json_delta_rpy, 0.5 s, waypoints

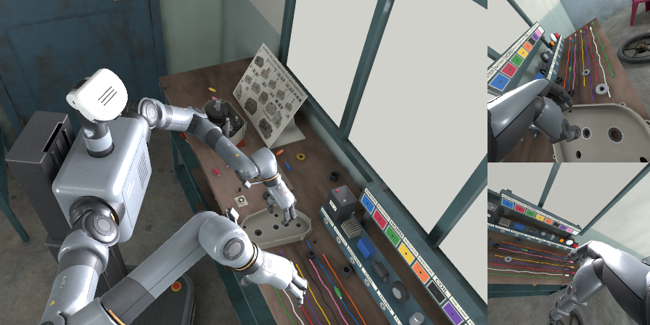R 517 -299 450, 0 0 -100, 100 0 0, 96, tips 17 -13 122, 29 106 123, 6 107 125, -18 107 121. L 556 121 115, -1 0 -100, -82 57 0, 42, tips 17 -17 124, 26 -76 125, 6 -76 125, -13 -41 67. Base. Camera 451 -707 1303, -2 66 -75, 99 9 5

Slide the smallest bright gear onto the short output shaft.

{"right": {"position": {"x": 0.1, "y": 0.0, "z": -0.1}}, "left": {"position": {"x": 89.5, "y": -177.9, "z": -41.6}, "rotation": {"roll": -0.3, "pitch": -0.5, "yaw": -5.6}, "thumb": {"thumb_x": -0.1, "thumb_y": 0.3, "thumb_z": 0.0}, "index": {"index_x": 0.1, "index_y": 0.1, "index_z": 0.0}, "middle": {"middle_x": 0.0, "middle_y": -0.1, "middle_z": 0.0}, "ring": {"ring_x": -0.1, "ring_y": 0.1, "ring_z": -0.7}}}
